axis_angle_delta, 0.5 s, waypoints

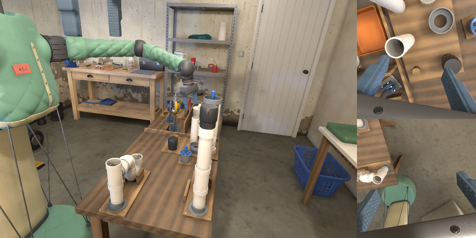R 758 -463 659, 0 0 -100, 0 -100 0, 110. L 828 370 280, 18 5 -98, -51 -85 -13, 76. Base. Camera 945 -785 655, -15 91 -38, 98 18 5

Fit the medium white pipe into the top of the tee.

left position: 3.3 5.1 -6.8; rotation: -0.26 0.72 0.64 13.6
base: 0.0 0.0 0.0
